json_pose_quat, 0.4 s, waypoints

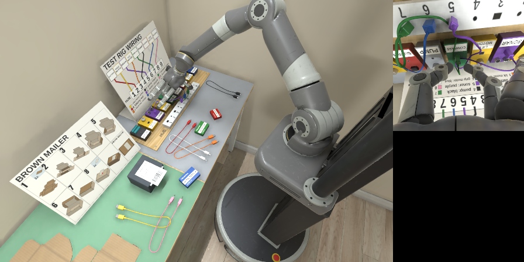R 765 4 880, 39 15 -91, -13 99 10, 23, tips 0 -24 176, 30 125 157, 0 22 178, -30 125 157. Base. Camera 64 595 1777, 37 -44 -82, -76 -65 0
{"arm": {"position": [0.765, 0.004, 0.880], "rotation": [0.206, -0.053, 0.975, 0.063], "gripper": 0.023, "thumb": [0.000, -0.024, 0.176], "index": [0.030, 0.125, 0.157], "middle": [0.000, 0.022, 0.178], "ring": [-0.030, 0.125, 0.157]}, "base": [0.000, 0.000, 0.000]}

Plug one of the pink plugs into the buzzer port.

{"arm": {"position": [0.727, 0.033, 0.942], "rotation": [0.100, -0.109, 0.988, 0.040], "gripper": 0.025, "thumb": [0.000, -0.025, 0.176], "index": [0.030, 0.124, 0.157], "middle": [0.000, 0.023, 0.178]}}
